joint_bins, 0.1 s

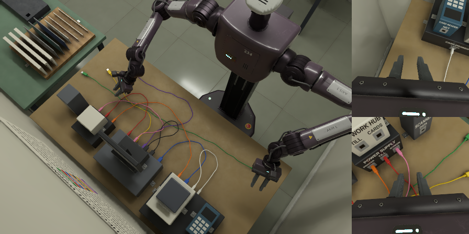R joints -7 60 -6 105 -38 -54 -77, 512 -458 113, 54 -36 -76, -56 -83 0, 27. L joints 16 98 -32 128 -42 -32 -51, 472 391 221, 63 16 -76, 25 -97 1, 29. Torso joints 847. Base. Camera 807 232 1475, -27 -24 -93, -64 77 -1

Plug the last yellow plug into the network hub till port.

131 119 133 124 121 109 141 62 128 128 128 128 128 128 128 67 128 128 128 128
